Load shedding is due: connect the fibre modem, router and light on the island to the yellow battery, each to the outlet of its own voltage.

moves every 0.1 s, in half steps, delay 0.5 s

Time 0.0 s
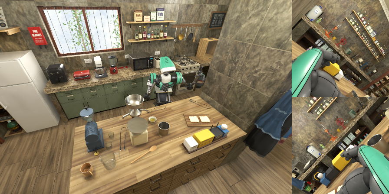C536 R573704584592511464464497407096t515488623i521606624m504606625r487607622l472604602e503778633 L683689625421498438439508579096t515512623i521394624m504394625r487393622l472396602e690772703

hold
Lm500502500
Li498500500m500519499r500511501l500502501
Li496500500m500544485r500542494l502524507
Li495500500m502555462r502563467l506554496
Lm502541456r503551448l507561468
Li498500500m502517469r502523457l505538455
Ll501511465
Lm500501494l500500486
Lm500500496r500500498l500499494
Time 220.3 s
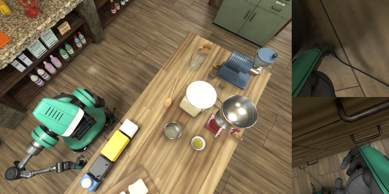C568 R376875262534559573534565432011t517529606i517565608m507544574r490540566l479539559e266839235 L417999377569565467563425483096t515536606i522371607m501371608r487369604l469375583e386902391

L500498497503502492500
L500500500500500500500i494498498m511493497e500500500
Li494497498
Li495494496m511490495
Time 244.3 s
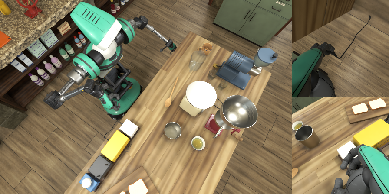C568 R459755342560572536515534407011t517529606i517565608m507544574r490540566l479539559e354757345 L566885559484550585436429530096t515536606i522370607m503370608r487369604l469375583e492800550

hold
hold
Li478506499
hold
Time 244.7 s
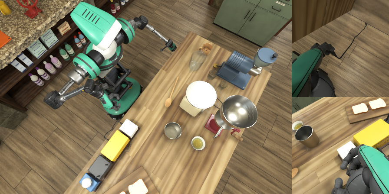C568 R459755342560572536515534407011t517529606i517565608m507544574r490540566l479539559e354757345 L566885559484550585436429530096t515536606i522370607m503369608r487369604l469375583e492800550

hold
Lm522502498
hold
hold
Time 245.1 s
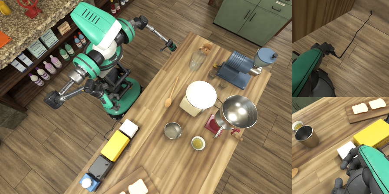C568 R459755342560572536515534407011t517529606i517565608m507544574r490540566l479539559e354757345 L566885559484550585436429530096t515536606i522370607m503369608r487369604l469375583e492800550

hold
hold
hold
hold
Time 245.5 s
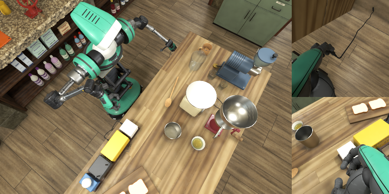C568 R459755342560572536515534407011t517529606i517565608m507544574r490540566l479539559e354757345 L566885559484550585436429530096t515536606i522370607m503370608r487369604l469375583e492800550

hold
hold
hold
hold
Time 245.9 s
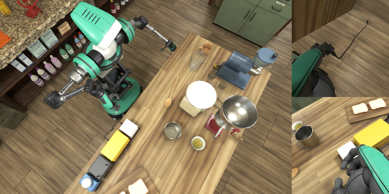C568 R459755342560572536515534407011t517529606i517565608m507544574r490540566l479539559e354757345 L566885559484550585436429530096t515536606i522370607m503370608r487369604l469375583e492800550

hold
hold
hold
hold
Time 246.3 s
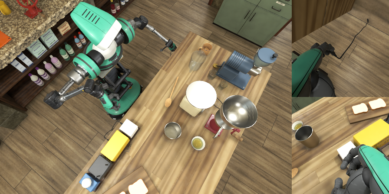C568 R459755342560572536515534407011t517529606i517565608m507544574r490540566l479539559e354757345 L566885559484550585436429530096t515536606i522370607m503370608r487369604l469375583e492800550

hold
hold
hold
hold
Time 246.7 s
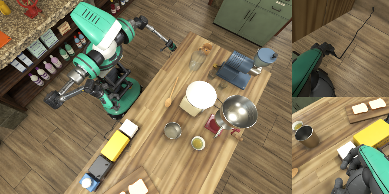C568 R459755342560572536515534407011t517529606i517565608m507544574r490540566l479539559e354757345 L566885559484550585436429530096t515536606i522370607m503370608r487369604l469375583e492800550

hold
hold
hold
hold
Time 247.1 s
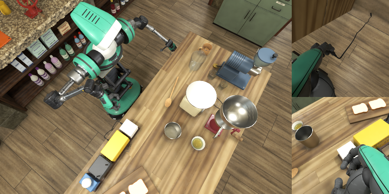C568 R459755342560572536515534407011t517529606i517565608m507544574r490540566l479539559e354757345 L566885559484550585436429530096t515536606i522370607m503370608r487369604l469375583e492800550

hold
hold
hold
hold
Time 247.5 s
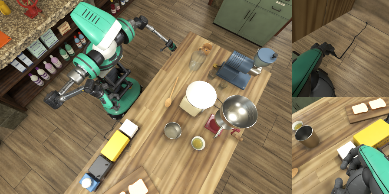C568 R459755342560572536515534407011t517529606i517565608m507544574r490540566l479539559e354757345 L566885559484550585436429530096t515536606i522370607m503370608r487369604l469375583e492800550

hold
hold
hold
hold
